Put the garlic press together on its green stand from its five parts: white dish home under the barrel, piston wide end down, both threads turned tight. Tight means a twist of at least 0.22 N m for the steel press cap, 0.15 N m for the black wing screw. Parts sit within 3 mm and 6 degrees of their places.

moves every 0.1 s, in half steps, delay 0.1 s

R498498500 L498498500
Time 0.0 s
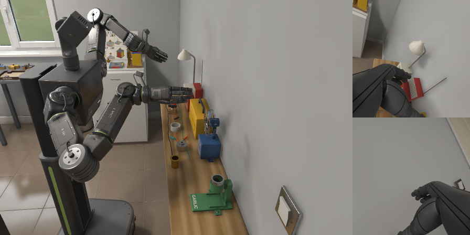C530 R509599468583524550556462426081t513490603i518589604m503590605r489590602l476588586e430631402 L489605598592536485502458409080t513510603i518411604m503411605r489410602l476412586e393563628

R498494500 L498494500
R498482499e500484500 L498482500e502484500
R498466499e500468500 L496466499e502466500
R496448499e500452500 L496448499e500450500
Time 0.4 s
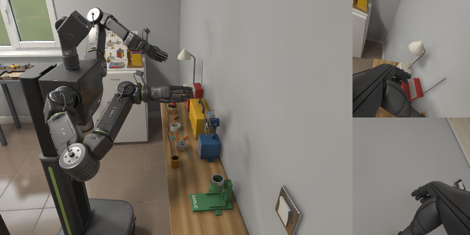C530 R509598468583524550556462426081t513490603i518589604m503590605r489590602l476588586e430630402 L489603598592536485502458409080t513510603i518411604m503411605r489410602l476412586e393563628

R496436501e504444501 L496436499e498444499
R496436501e504442501 L498436500e500444498
R498440500e502444501 L498440500e500446498
R498446500e500448500 L498446500e502448500
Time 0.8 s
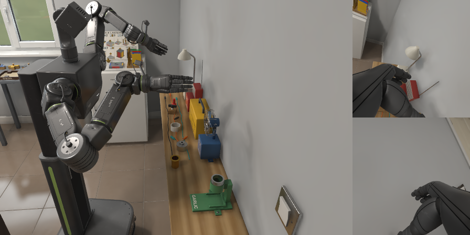C530 R509587468583524550556462426081t513490603i518589604m503590605r489590602l476588586e431621402 L488593598592536485502458409080t513510603i518411604m503411605r489410602l476412586e392554627

R498448500e500450500 L498448500e502448500
R498448500e500450500 L498448500e502448500
R496448499e500450500 L496448501e502448500
R496454499e498452499 L496454501e504448501
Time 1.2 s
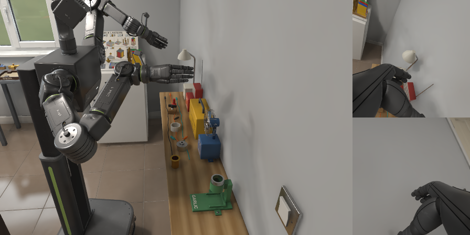C530 R509579468583524550556462426081t513490603i518589604m503590605r489590602l476588586e431612402 L489584598592536485502458409080t513510603i518411604m503411605r489410602l476412586e392545627

R496468499e495462497 L496468501e507458502
R498484500
L498496499
hold
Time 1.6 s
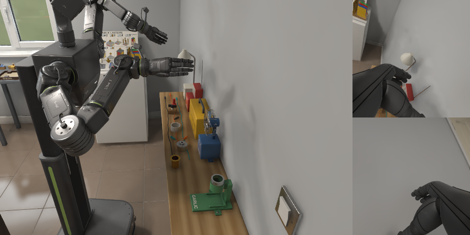C530 R509574468583524550556462426081t513490603i518589604m503590605r489590602l476588586e430605402 L488579598592536485502458409080t513510603i518411604m503411605r489410602l476412586e393538628

hold
hold
hold
B501498499
B504491497
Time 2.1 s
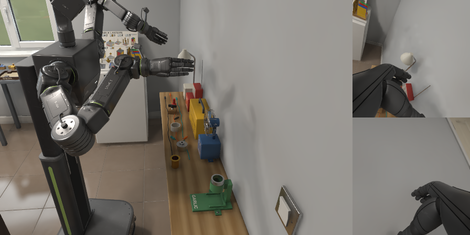C530 R509574468583524550556462426081t513490603i518589604m503590605r489590602l476588586e430605402 L489579598592536485502458409080t513510603i518411604m503411605r489410602l476412586e393538628

B508481494
B511471490
B515462487
B518454484
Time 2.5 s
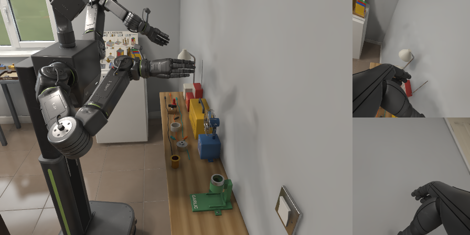C530 R510573463584525549555462425081t513490603i518589604m503590605r489590602l476588586e430605394 L491580593592536484500457410080t513510603i518411604m503411605r489410602l476412586e398537620

B521447482
B522443481
B524439480
L496498501 B525437479
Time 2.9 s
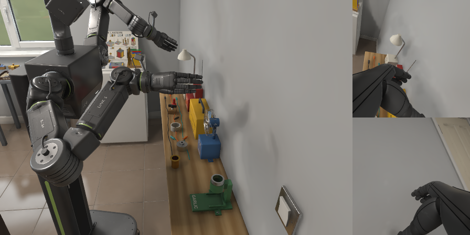C530 R515574429586525544550462422081t513490603i518589604m503590605r489590602l476588586e431605369 L503579560591536479495458409080t513510603i518411604m503411605r489410602l476412586e410537596

B525437478
B524439479
B522441480
B521446482
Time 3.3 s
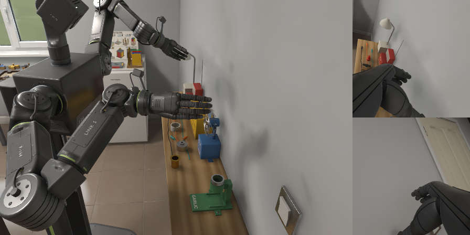C530 R517574392589524538545463419081t513490603i518589604m503590605r489590602l476588586e430605338 L514579524589536473490458410080t513510603i518411604m503411605r489410602l476412586e423538566

B519452484
B516460486
B512468489
B509478492
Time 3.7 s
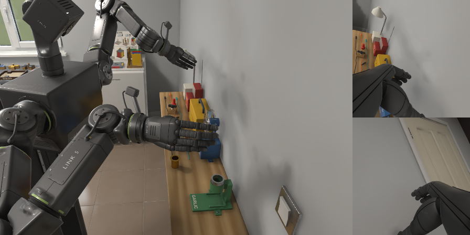C530 R517574363591524534541463417081t513490603i518589604m503590605r489590602l476588586e428605314 L521579495588536469485458410080t513510603i518411604m503411605r489410602l476412586e432538542

B505488496
hold
hold
hold
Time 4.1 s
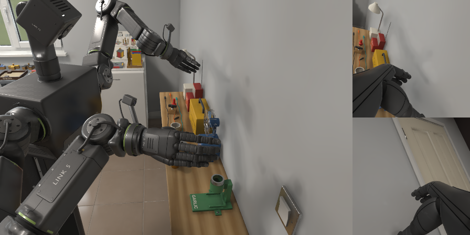C530 R517574354591524533540463416081t513490603i518589604m503590605r489590602l476588586e427605307 L523579486587536467484458411080t513510603i518411604m503411605r489410602l476412586e434538535

hold
hold
hold
hold
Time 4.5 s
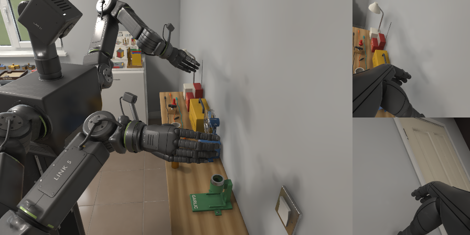C530 R517574356591525533540462416081t513490603i518589604m503590605r489590602l476588586e427605307 L523579488587536467484458411080t513510603i518411604m503411605r489410602l476412586e435538535

hold
hold
hold
Li499500500m500510501r500506501l500501500
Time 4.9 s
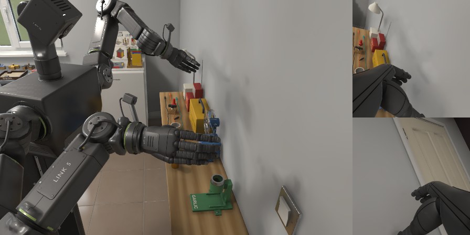C530 R517574355591524533540462416081t513490603i518589604m503590605r489590602l476588586e427605307 L522579487587536467484458411080t513510603i518411604m503411605r489410602l476412586e434538535

Li497500500m500537490r500528499l501515506
Li496500500m501550470r501552479l504541500
Li496500500m502538462r502548457l506553479
Lm502518470r500528459l504538462
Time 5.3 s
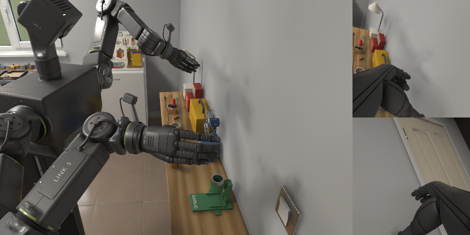C530 R517574355591524533540462416081t513490603i518589604m503590605r489590602l476588586e427605307 L523579487587536467484458411069t513510603i515411604m504446596r491439600l478429591e435538535

Lm501504486r500505475l501515465
Lm500502494r501500493l500500483
Lm500500496l501500496
L498500499m500500497r501500498l501500498
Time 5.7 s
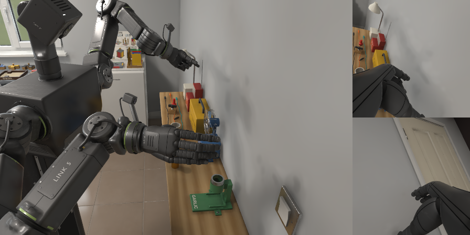C530 R517574356591524533540462416081t513490603i518589604m503590605r489590602l476588586e427605307 L522579487587536467484458411060t513511603i513412604m505463566r491466559l481467553e435538535

L499508494492502502500r500500497l501500498
L498522484482504509500r500500498
L498540469465504515500r500500498l500500499
L498558451448506524500r500500499
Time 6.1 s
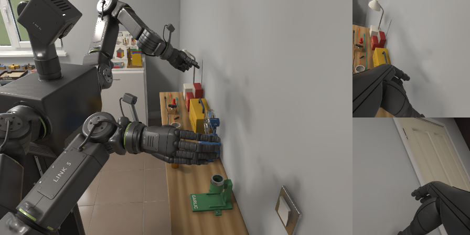C530 R517574355591524533540462416081t513490603i518589604m503590605r489590602l476588586e427605307 L523581486586536465484454413060t513511603i513412604m505463563r492466556l482467551e435539536

L494572436430506532500
L486580419411504541500
L476580407394500552500e564604550
L469570396379496560500e563628552
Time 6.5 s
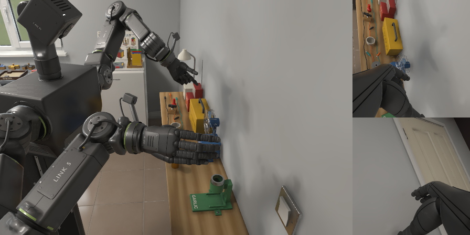C530 R517574355591525533540462416081t513490603i518589604m503590605r489590602l476588586e427605307 L522592476579534450492424436060t513511603i513412604m505463563r492466556l482467550e444547541

L465552395365488571500e556650550
L465530402356478582500e542668545
L473504420346470593500e522684538
L487484450338460603500e498698525
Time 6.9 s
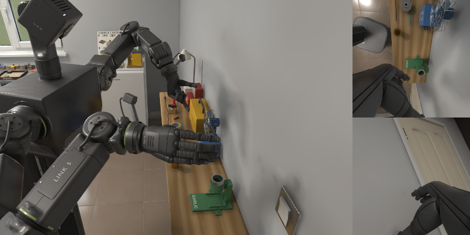C530 R517574356591525533540462416081t513490603i518589604m503590605r489590602l476588586e427605307 L517602457573519434530405505060t513511603i513412604m505463563r492466556l482467550e453569549

L510470489334452610500e465706517
L532470535334444617500e438704499
L552484584332438619500e409694484
L563512633332434619500e382680468
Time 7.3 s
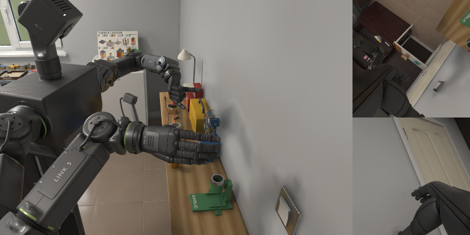C530 R517574356591525533540462416081t513490603i518589604m503590605r489590602l476588586e427605307 L518598453582508444557481580060t513511603i513412604m505463563r492466556l482467550e450602553

L563550676334428617500
L551592708338424611500
L524630725345420605500
L488660730355418595500
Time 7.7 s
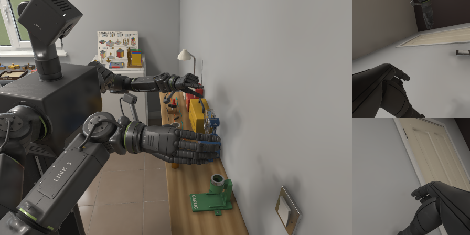C530 R517574356591525533540462416081t513490603i518589604m503590605r489590602l476588586e427605307 L527602474590522462510573567060t513511603i513412604m505463563r492466556l482467550e429630546

L451680721365416584500
L416686703376416573500
L388682677390418563500
L373666648406424553500
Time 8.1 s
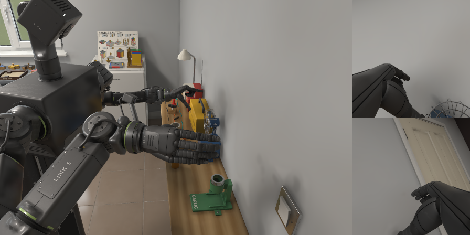C530 R517574356591524533540462416081t513490603i518589604m503590605r489590602l476588586e427605307 L524633517584548475446580472060t513511603i513412604m505463563r492466556l482467550e401641532

L369642618423430544500
L376616589437440535500
L395588564451452527500
L422560543468466519500
